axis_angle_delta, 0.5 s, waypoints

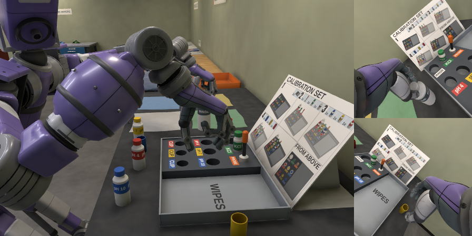R 562 -323 233, 0 0 -100, 99 17 0, 44, tips 15 17 124, 24 76 125, 6 76 125, -10 40 66. L 631 193 172, 0 0 -100, -99 17 0, 19, tips 14 -28 124, 24 -62 126, 6 -63 125, -10 -42 56. Base. Camera 493 -816 480, 3 93 -36, 100 -4 -3

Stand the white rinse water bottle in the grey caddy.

right position: 0.0 0.0 0.0; gripper: 4.3; thumb: 0.0 0.1 0.0; index: 0.0 0.0 0.0; middle: 0.0 0.0 0.0; ring: 0.0 0.0 0.0
left position: 4.2 -4.8 2.6; rotation: -0.17 0.98 -0.07 0.2; gripper: 0.5; thumb: 0.3 -2.6 -0.9; index: -0.3 1.5 -0.5; middle: 0.0 1.0 -0.4; ring: 0.0 -0.1 0.0
base: 0.0 0.0 0.0
